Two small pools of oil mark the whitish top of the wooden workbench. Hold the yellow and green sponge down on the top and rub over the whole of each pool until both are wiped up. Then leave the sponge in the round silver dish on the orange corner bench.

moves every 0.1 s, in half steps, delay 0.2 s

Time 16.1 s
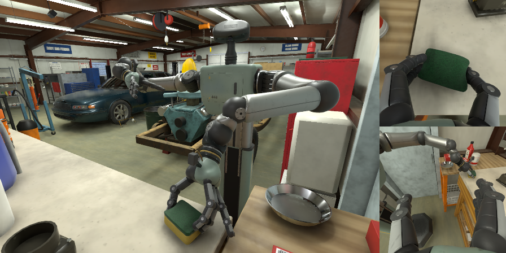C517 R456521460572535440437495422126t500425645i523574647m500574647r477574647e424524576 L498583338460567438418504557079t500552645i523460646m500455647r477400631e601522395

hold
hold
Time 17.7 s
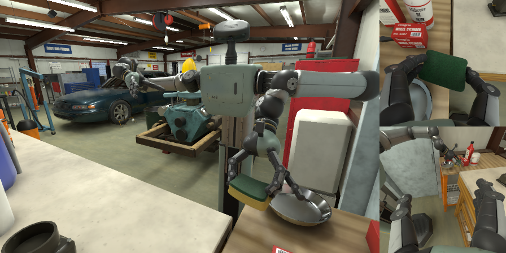C517 R456520460572535440437495422126t500425645i523574647m500574647r477574647e424524576 L539567346464568436415504552078t500551645i523461646m500455647r477400631e637516401

L561500514500498498500
L541498510
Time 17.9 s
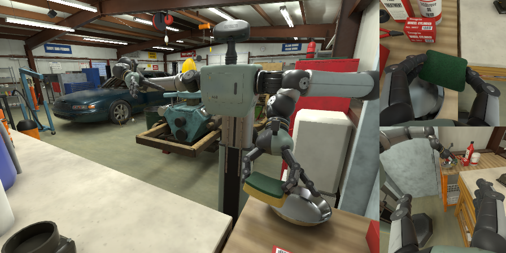C517 R456521460572535440437495422126t500425645i523574647m500574647r477574647e424524576 L548567348465567435414504551078t500551645i523461646m500455647r477400631e646516405

L518498505
hold
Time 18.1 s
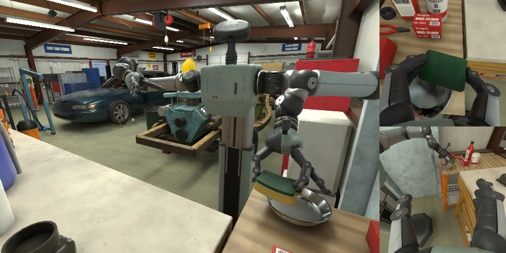C517 R456520460572535440437495422126t500425645i523574647m500574647r477574647e424524576 L554567349465567435414505551078t500551645i523461646m500455647r477400631e652516409

hold
hold
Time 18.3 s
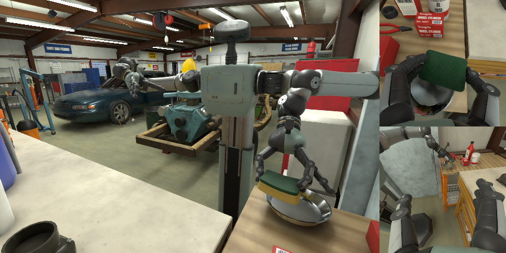C517 R456521460572535440437495422126t500425645i523574647m500574647r477574647e424524575 L556567349465568435414505551078t500551645i523461646m500455647r477400631e654516410

hold
hold
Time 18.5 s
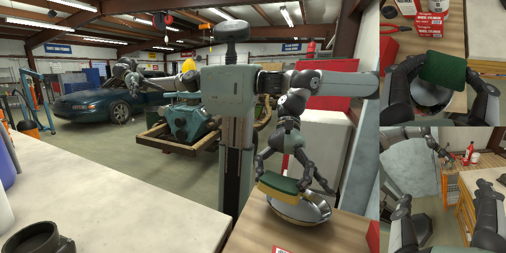C517 R456521460572535440437495422126t500425645i523574647m500574647r477574647e424524575 L556567349466568435414505551078t500551645i523461646m500455647r477400631e654517410

hold
L500496504
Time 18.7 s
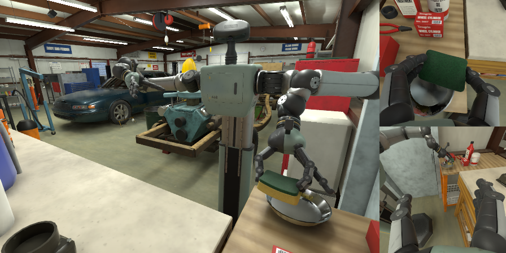C517 R456521460572535440437495422126t500425645i523574647m500574647r477574647e424524576 L556567349466568435414505551078t500551645i523461646m500455647r477400631e654516410

hold
L500498502
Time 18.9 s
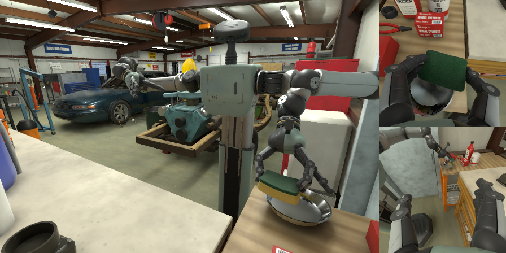C517 R456521460572535440437495422126t500425645i523574647m500574647r477574647e424524576 L556567349466568435414505551078t500551645i523461646m500455647r477400631e654516410

hold
hold
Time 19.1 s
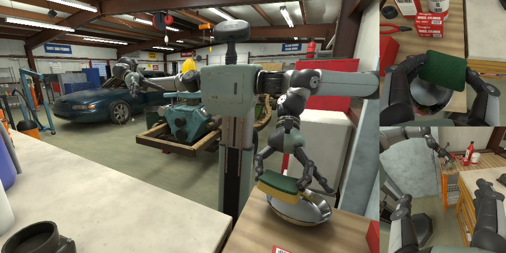C517 R456521460572535440437495422126t500425645i523574647m500574647r477574647e424524576 L556567350466568435414505551078t500551645i523461646m500455647r477400631e654516410

L518502503
L534506504
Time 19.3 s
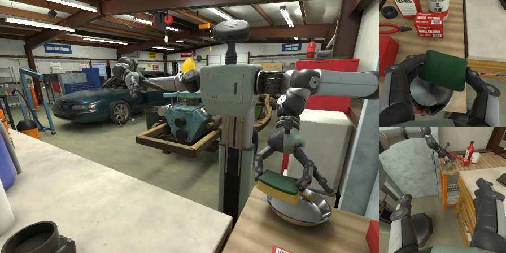C517 R456521460572535440437495422126t500425645i523574647m500574647r477574647e424524576 L555567350466568435414505551078t500551645i523461646m500455647r477400631e654516410

L546514503
L550520503500500502500
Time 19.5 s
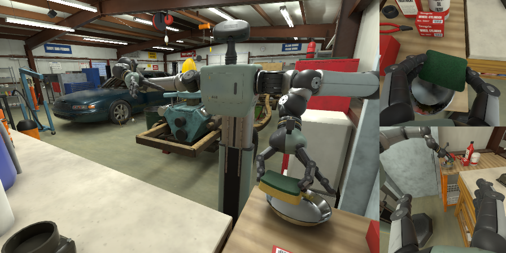C517 R456521460572535440437495422126t500425645i523574647m500574647r477574647e424524576 L558567350466568435414505551078t500551645i523461646m500455647r477400631e655517410

L540526504
L524528505
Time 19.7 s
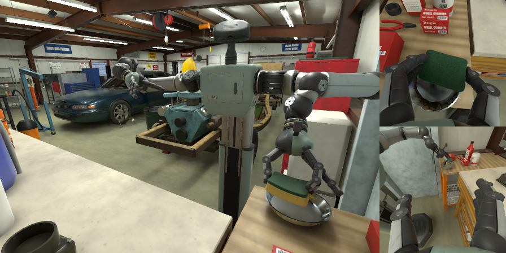C517 R456521460572535440437495422126t500425645i523574647m500574647r477574647e424524576 L563569350466568435414505551078t500551645i523461646m500455647r477400631e659517414

L510530503
L504528502
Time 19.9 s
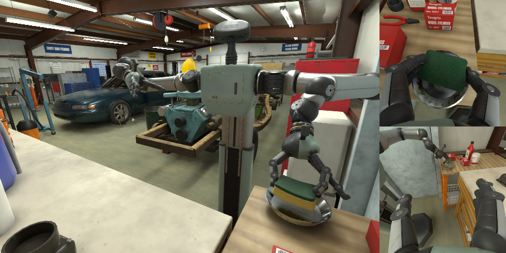C517 R456520460572535440437495422126t500425645i523574647m500574647r477574647e424524576 L567572350465567435414504551078t500551645i523461646m500455647r477400631e664518417

L502528502
L504524502
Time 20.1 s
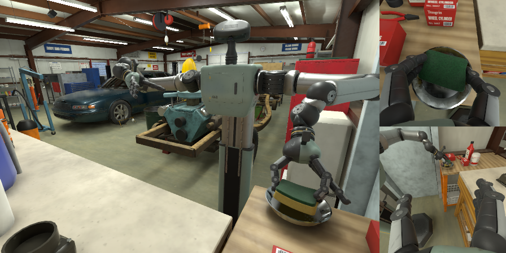C517 R456521460572535440437495422126t500425645i523574647m500574647r477574647e424524575 L567576350465568435414505551078t500551645i523461646m500455647r477400631e665519418

L504514502
hold
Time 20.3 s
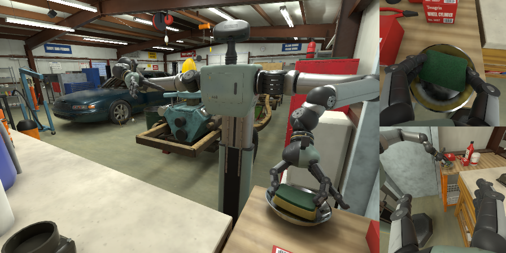C517 R456521460572535440437495422126t500425645i523574647m500574647r477574647e424524575 L568579350466568435414505551078t500551645i523461646m500455647r477400631e665520419

hold
hold
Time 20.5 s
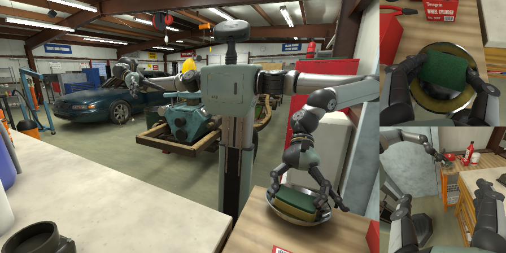C517 R456521460572535440437495422126t500425645i523574647m500574647r477574647e424524575 L568580350465567435414505551078t500551645i523461646m500455647r477400631e665520419

L500498502
hold
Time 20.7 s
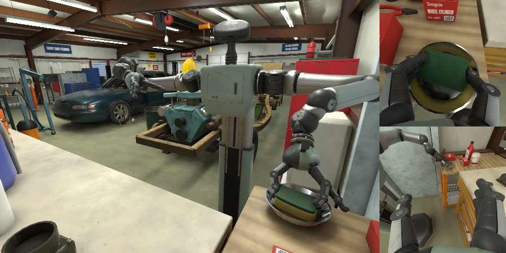C517 R456521460572535440437495422126t500425645i523574647m500574647r477574647e424524575 L568580350465567435414505551078t500551645i523461646m500455647r477400631e665520419

L500498502
L498498502
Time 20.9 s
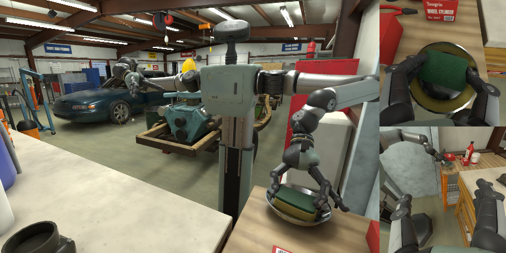C517 R456521460572535440437495422126t500425645i523574647m500574647r477574647e424524575 L568580350465568435414505551078t500551645i523461646m500455647r477400631e665520419

hold
hold
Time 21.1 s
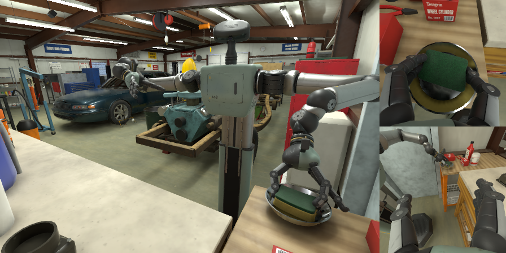C517 R456521460572535440437495422126t500425645i523574647m500574647r477574647e424524575 L568580350465567435414505551078t500551645i523461646m500455647r477400631e665520419

hold
Lt500497500i500499500m500503500r500499499
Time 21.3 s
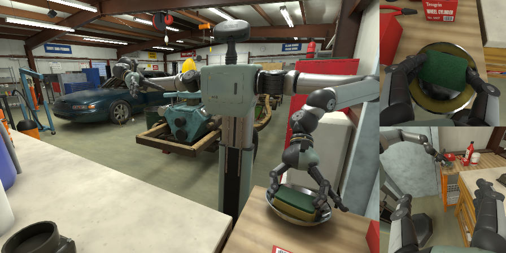C517 R456521460572535440437495422126t500425645i523574647m500574647r477574647e424524575 L567580350465568435414505551078t500551645i523461646m500455647r477400631e665520419

Lt500501501i500492501m500497501
Lt500505500i500485500m500491500r500498498
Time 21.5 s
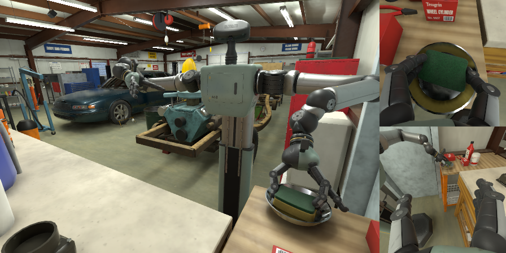C517 R456521460572535440437495422126t500425645i523574647m500574647r477574647e424524575 L567580350465568435414505551078t500551645i523461646m500455647r477400631e665520419

Lt500506500i500485500m500490500
Lt500505500m500493499
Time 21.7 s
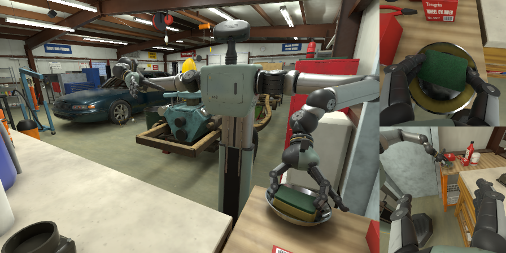C517 R456521460572535440437495422126t500425645i523574647m500574647r477574647e424524575 L567580350465568435414505551084t500553645i523457647m500452647r477399631e665520419

Lt500504500m500495499
Lm500498500
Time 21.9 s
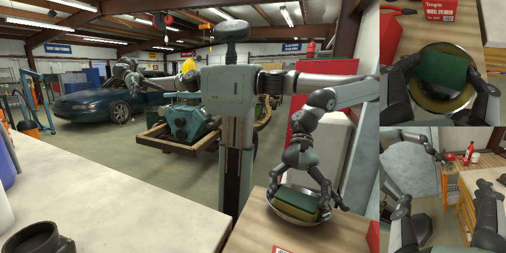C517 R456521460572535440437495422126t500425645i523574647m500574647r477574647e424524575 L567580350465568435414505551093t500556645i523447647m500445647r477398629e665520419

Lm500501500
Lt500503499m500501500
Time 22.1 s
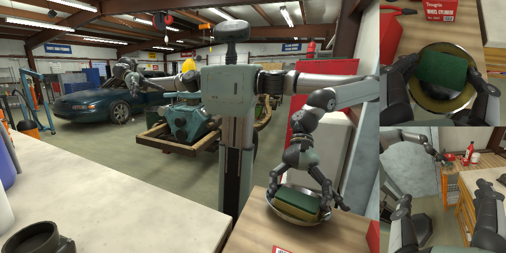C517 R456521460572535440437495422126t500425645i523574647m500574647r477574647e424524575 L568580350465567435414504551097t500557645i523444647m500443646r477398629e665520419

Lt500503499
L502492504
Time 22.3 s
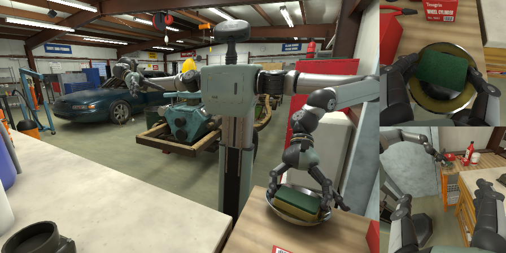C517 R456521460572535440437495422126t500425645i523574647m500574647r477574647e424524575 L568580350465567435414504551097t500557645i523444647m500443647r477398629e665520419

L502476506
L506460508t500501500
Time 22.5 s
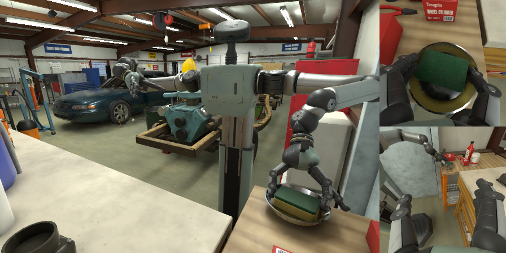C517 R456521460572535440437495422126t500425645i523574647m500574647r477574647e424524575 L567580350465568435414504551097t500558645i523444647m500443646r477398629e665520419

L511448511t500499500
L517440511t500502501i500496500m500497500
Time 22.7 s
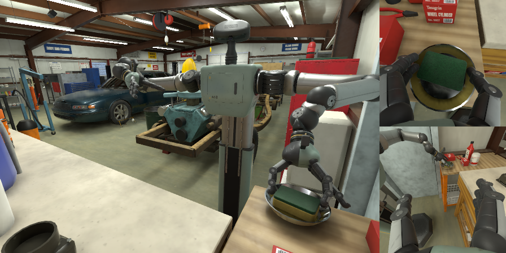C517 R456521460572535440437495422126t500425645i523574647m500574647r477574647e424524575 L568577351465567435414504551098t500560644i523444647m500443646r477398629e665520419

L523436513
L531436512
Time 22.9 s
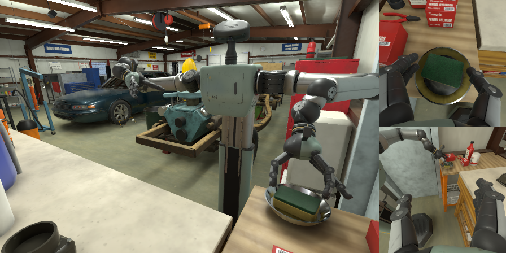C517 R456521460572535440437495422126t500425645i523574647m500574647r477574647e424524575 L569571352465567435414504551098t500559644i523444647m500443646r477398629e666518420

L539434514t500504500i500495500m500495500
L537442512t500502500i500498500m500498500
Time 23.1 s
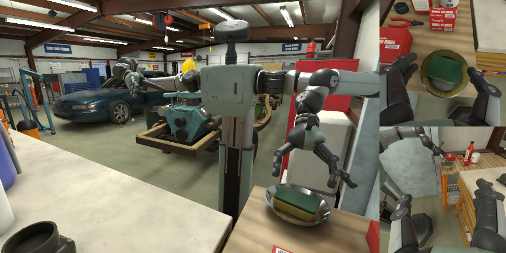C517 R456521460572535440437495422126t500425645i523574647m500574647r477574647e424524575 L571564353465567435414504551102t500561645i523441647m500441647r477398629e668517421

L529456510t500504500i500495500m500495500
L516476507t500506500i500494500m500494500
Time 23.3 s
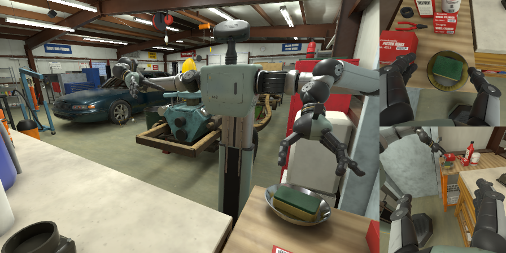C517 R456521460572535440437495422126t500425645i523574647m500574647r477574647e424524575 L576557354465567435414504551106t500563645i523439647m500439647r477398629e670516424

Li500495500
L502498500
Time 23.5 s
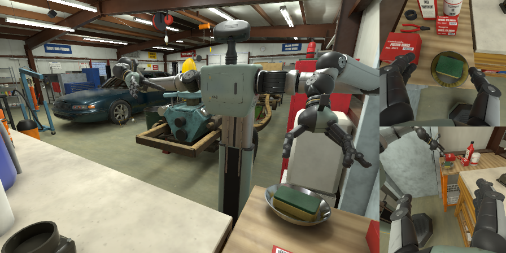C517 R456520460572535440437495422126t500425645i523574647m500574647r477574647e424524575 L578553355465567435414504551110t500565645i523437647m500437647r477398629e672515426

hold
hold
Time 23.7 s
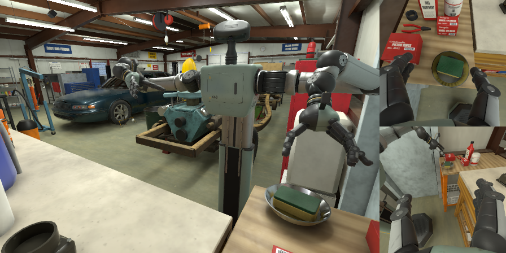C517 R456521460572535440437495422126t500425645i523574647m500574647r477574647e424524575 L579553355465567435414504551118t500568645i523433647m500433647r477398629e672515427

hold
hold
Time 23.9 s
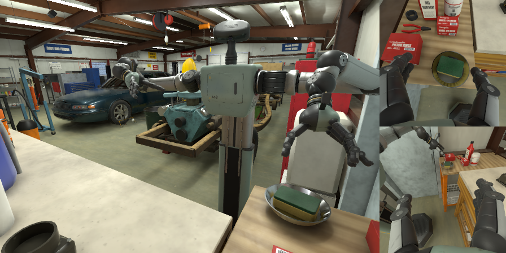C517 R456521460572535440437495422126t500425645i523574647m500574647r477574647e424524575 L579553355465568435414504551119t500569645i523433647m500432647r477398629e672515427

hold
hold
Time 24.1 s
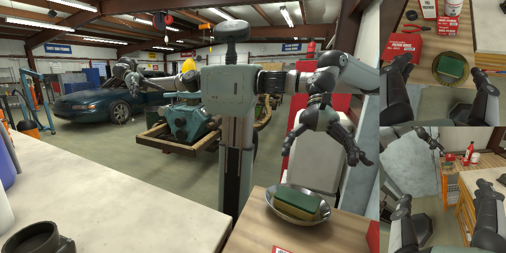C517 R456521460572535440437495422126t500425645i523574647m500574647r477574647e424524575 L579553355465568435414504551119t500569645i523433647m500432647r477398629e672515427

L502498502
hold
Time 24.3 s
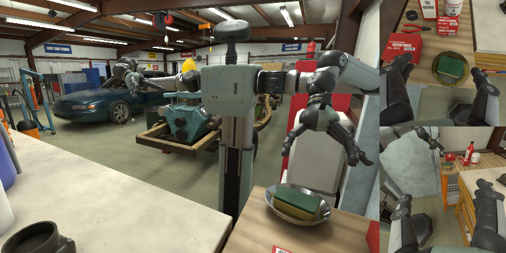C517 R456521460572535440437495422126t500425645i523574647m500574647r477574647e424524575 L579553355465568435414504551119t500569645i523433647m500432647r477398629e672515427

hold
hold
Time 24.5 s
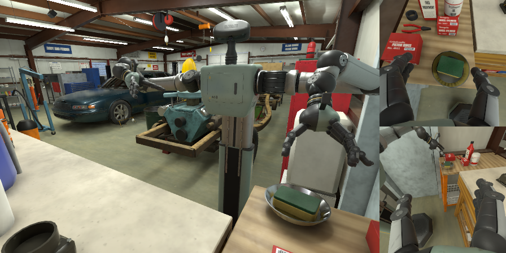C517 R456521460572535440437495422126t500425645i523574647m500574647r477574647e424524575 L579553355465568435414504551119t500569645i523433647m500432647r477398629e672515427

hold
hold
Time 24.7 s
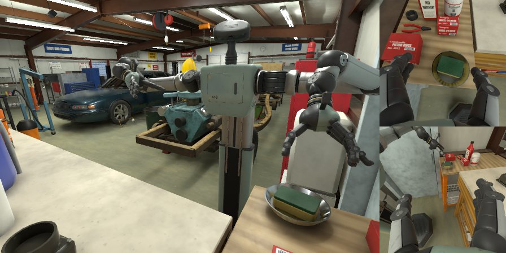C517 R456521460572535440437495422126t500425645i523574647m500574647r477574647e424524575 L579553355465568435414504551119t500569645i523433647m500432647r477398629e672515427

hold
hold
